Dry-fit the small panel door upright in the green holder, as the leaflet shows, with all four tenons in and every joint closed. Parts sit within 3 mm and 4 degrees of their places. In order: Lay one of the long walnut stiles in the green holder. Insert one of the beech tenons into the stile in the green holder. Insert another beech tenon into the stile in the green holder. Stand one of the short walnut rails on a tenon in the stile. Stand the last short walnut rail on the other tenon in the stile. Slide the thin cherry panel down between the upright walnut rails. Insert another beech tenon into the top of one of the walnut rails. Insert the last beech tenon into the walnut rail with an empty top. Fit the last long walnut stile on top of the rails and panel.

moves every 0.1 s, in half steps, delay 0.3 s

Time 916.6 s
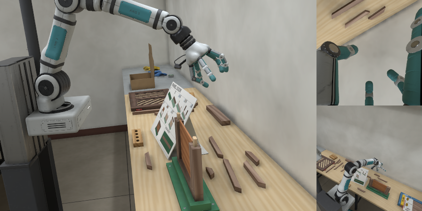C516 R549568562559580490580444520080t500452646i610464632m528539647r472538646l388464630e416487585

B506549500
B506555500
B507560500
B507564500
B508566500
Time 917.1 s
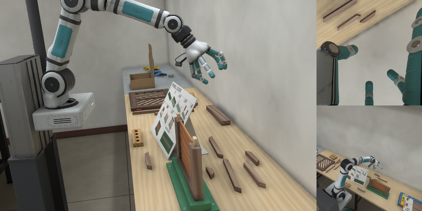C516 R552568583559580490580444520080t500452646i611464631m528539647r472538646l388464630e419487608

B508567500
B508565500
B507562499
B507557500
B506550500
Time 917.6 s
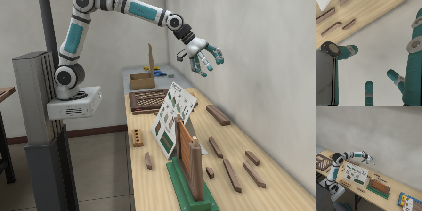C516 R555568619559580490580444520080t500452646i611464631m528539647r472538646l388464630e422487644

B505542500
R499498494 B504534500
B503525500
B501514500
hold
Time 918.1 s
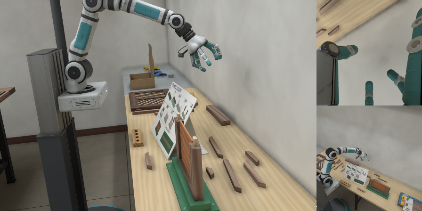C516 R558568646559580489580444520080t500452646i611464631m528539647r472538646l388464630e425487670

hold
hold
hold
hold
hold
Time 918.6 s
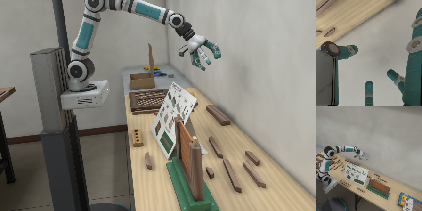C516 R558567651559580490580444520080t500452646i611464631m528539647r472538646l388464630e425487673

hold
hold
R501506506500498500500
R504518516
R510534531501494502500
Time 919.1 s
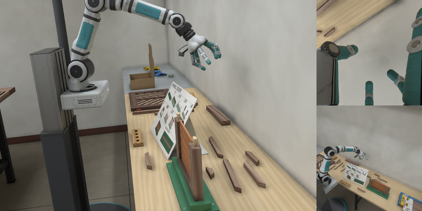C516 R559568651559580490580444520080t500452646i611464631m528539647r472538646l388464630e425487673

R518548545502492504500
R523562558503492505500
R524568565504492507500
R522570570505494509500
R520572571506498511500
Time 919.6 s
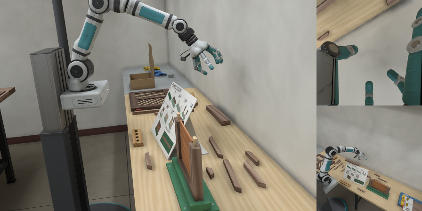C516 R563579661557582494581446524080t500452646i611464631m528539647r472538646l388464630e432490675

R520572571508502511500
R519572569509502513500
R518570570508502514500
R516570571507502512500
R514572572507502512500
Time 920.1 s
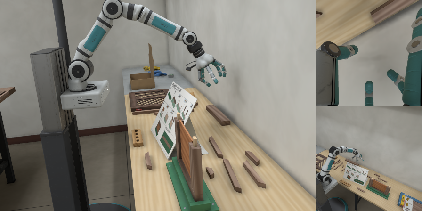C516 R569599681548588499586453522080t500452646i611464631m528539647r472538646l388464630e447499680

R511572571505504513500
R510572572505504513500
R509572570503504514500
R507572571503504514500
R506570570502504512500
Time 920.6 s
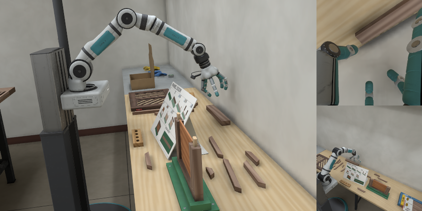C516 R573619701536593502592464517080t500452646i611464631m528539647r472538646l388464630e460513688

R503562564501504511500
R502554554503504510500
R499538537502502508500
R498522522
R499508510
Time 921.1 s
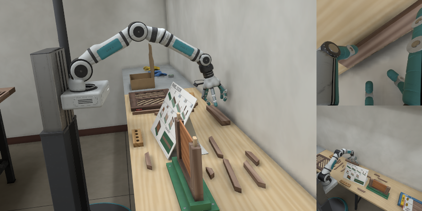C516 R574637718525597502596475513080t500452646i611464631m528539647r472538646l388464630e469527695

hold
hold
R498498496500502500500
hold
hold
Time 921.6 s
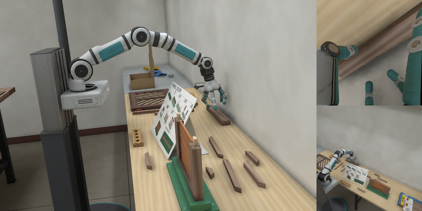C516 R574641723523597503597477512080t500452646i611464631m528539647r472538646l388464630e472534699

R498502501t500502500i502499498m499499500r501499500
R498508505t500505500m497496500r503496500
R499516512
R501524518500498500500t500505500m497496500r503496500
R502534524t500504499i501500499m498497499r502497499
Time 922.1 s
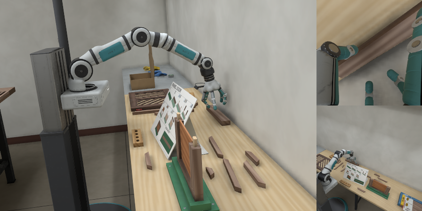C516 R574643724523597502597477511077t500454647i612464631m528538647r473537646l388464630e472535699

R503538526t500512496i498500502m493491497r506491497l504501504
R503536523t500502500i501500499m499498500r501499500l499500500
R503530519t500497501i502499498m501501501r499501501
R502526512
R501520506l498499498
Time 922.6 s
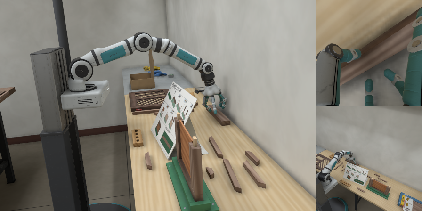C516 R576652730522597502597478512057t500465644i611464631m522530645r478530645l389464631e474544703

R501516502
R502512499
R501506497r500501500l500500499
R499502498
hold
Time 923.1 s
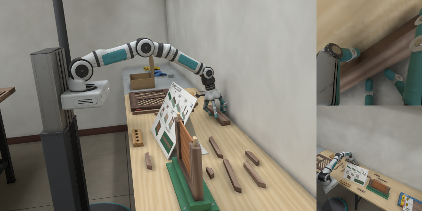C516 R577658732522597502597478512066t500458646i613463629m524533647r476533646l387463629e475550704

hold
Rl500500501
hold
Rl500500501
hold
Rt500503500m498497500r502497500
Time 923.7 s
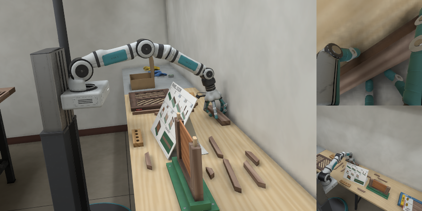C516 R577659732522597503597477512067t500458646i613463629m524533647r476534646l387463629e476551704

Rt500506500m496494500r504495500
Rt500509500m494492500r506492500
Rm499500500r503496500
Rt500501501m501502500r499501500
Rt500515494i498501502m491487494r507488495l501500500
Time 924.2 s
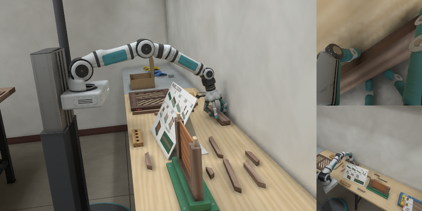C516 R577659732522597503597477512060t500462646i613463629m522531647r478531647l389464631e476551704

Rt500530483i495502504m482474486r516476486l503501502
Rt500539472i493502506m477467477r522467477l505502505
Rt500538473i494502505m482469480r519469479l505502504
Rt500538474i494502505m487469482r514469482l504501503
Rt500538474i494502505m490469483r511468483l505502503
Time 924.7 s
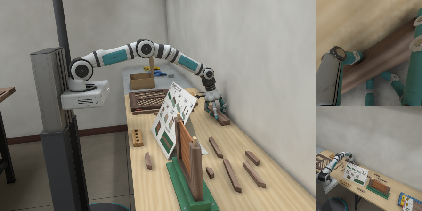C516 R577659732522597503597478512047t500468645i609465633m514528645r485528645l394465635e476551704

Ri494502505m490468482r510467482l506502504
Ri494502504m491467482r509466482l506503504
Rt500538475l506503504
Ri497502502m492467483r508466482l506503504
Rt500537475i495503504m493467483r507466482l506503504
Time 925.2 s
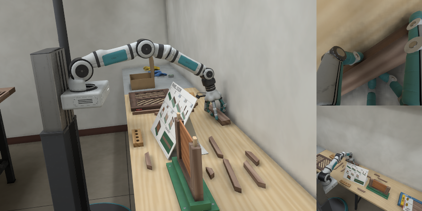C516 R577659732522597503597478512046t500468645i601466639m512528644r487528644l400466639e476551704

Ri494504504m494467483r506466482l506503504
R498494496t500537476i495503503m495467484r505466483
Ri499503501r504466483
Ri497504502m496467485l503504502
R497494499i495504503m497467485r503466484
R496490500
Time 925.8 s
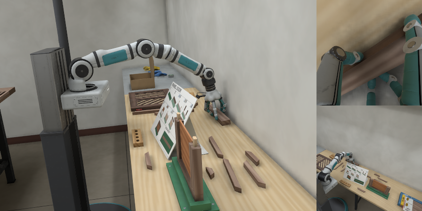C516 R577659732522597502597478512046t500468645i598466640m513527645r487527645l404466642e476551704

R495486498t500536476i495504503m499467485r502466484l504504503
R494476497t500536477i495504503r501466484
R491466496i495505503m500468486r500466484
R489454497
R486450496t500535477i495505503m502468486r499466484l503504502
R484442488501496497500i495505503m503468487r498466485
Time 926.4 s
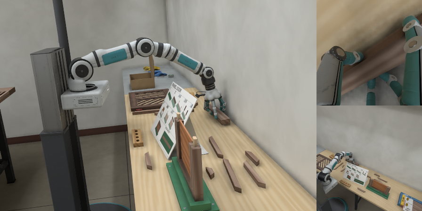C516 R576655732522597503597477512046t500468645i595466642m513527645r486527645l404466642e475546703

R484432479499494494500
R483418468497492490500t500536477m504467487r497466485l504505503
R480408459496490488500
R480404450494488485500
R479402445493486483500m506467487r496466485
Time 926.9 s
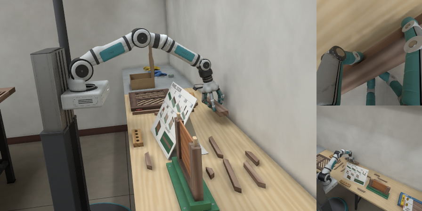C516 R573643730525597503596475515046t500468645i593466642m514527645r486527645l404465641e471534702

R476406443491484484500
R476408438490482482500m507467487r495466486
R477412433488482482500
R478414430483480482500
R476418427482480483500
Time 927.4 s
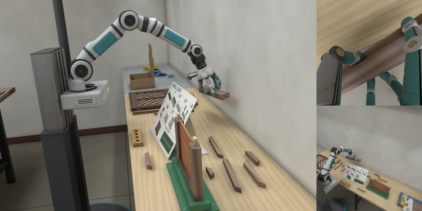C516 R568615715540592501587462530046t500468645i593466642m514527645r486527645l405465642e454507692

R474420427482480484500
R475422425479480486500t500535478m507467487r494467486
R474422423476480486500
R475426425474480485500
R475430425474480485500
